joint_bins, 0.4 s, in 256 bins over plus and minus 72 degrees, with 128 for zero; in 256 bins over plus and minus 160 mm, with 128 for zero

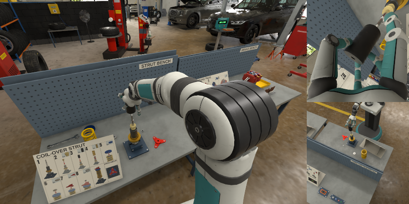R joints -9 6 112 0 18 -90, 681 104 458, 69 11 -72, -16 99 0, 55, tips 0 -35 147, 90 -29 145, 21 29 146, -21 29 146, -89 -29 145. Torso joints 683. Base. Head -17 37. Camera 25 162 943, 76 -23 -61, -29 -96 0

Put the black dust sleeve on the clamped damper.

128 136 134 129 115 128 66 128 128 128 128 128 128 128 128 128 128 128 128 128 128 128 128 128 128 128 128 128
